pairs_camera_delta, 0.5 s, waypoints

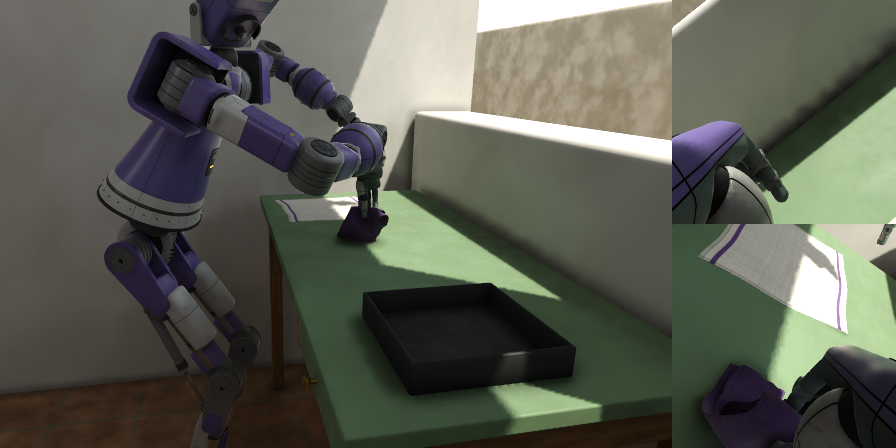R 77 -23 1400, 2 100 3, 2 -3 100, 7, tips 17 39 123, 20 62 125, 4 61 125, -13 58 122. L 120 -191 1751, 2 96 28, -99 5 -11, 23, tips 15 -20 124, 15 -73 125, 6 -43 74, -10 -41 66. Base. Camera 1230, 1 -96 -27

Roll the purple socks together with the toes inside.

R: position x=-8 y=-6 z=+23 rotation rx=-17.0 ry=-13.3 rz=-4.7 grip=-7 thumb thumb_x=+1 thumb_y=+15 thumb_z=-6 index index_x=+0 index_y=-12 index_z=-4 middle middle_x=-1 middle_y=-4 middle_z=-1 ring ring_x=+0 ring_y=+0 ring_z=+0 | L: position x=+0 y=+0 z=+0 thumb thumb_x=+0 thumb_y=+0 thumb_z=+0 index index_x=+0 index_y=+0 index_z=+0 middle middle_x=+0 middle_y=+0 middle_z=+0 ring ring_x=+0 ring_y=+0 ring_z=+0 | base forward=+0 left=+0 turn_left=+0.0
